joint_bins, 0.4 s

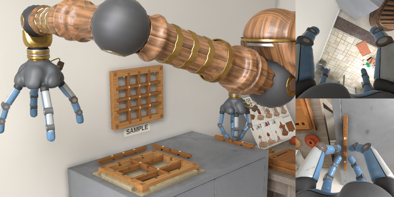R joints 81 80 -97 116 78 -89 0, 551 -465 43, 0 0 -100, 82 57 0, 39, tips 0 -29 179, 29 0 179, 0 29 179, -29 0 179. L joints 79 109 -87 99 109 -85 86, 627 534 306, 7 -2 -100, -42 -91 -1, 195, tips 0 110 179, 110 0 179, 0 -110 179, -110 0 179. Torso joints 352. Base. Camera -326 1216 600, 62 -75 -20, -77 -63 -2

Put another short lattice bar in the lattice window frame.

128 124 123 126 123 131 127 50 128 128 128 128 128 128 128 128 128 128 128 128 128 128 128 128 128 128 128 255 128 128 128 128 128 128 128 128 128 128 128 128 128 128 128 128
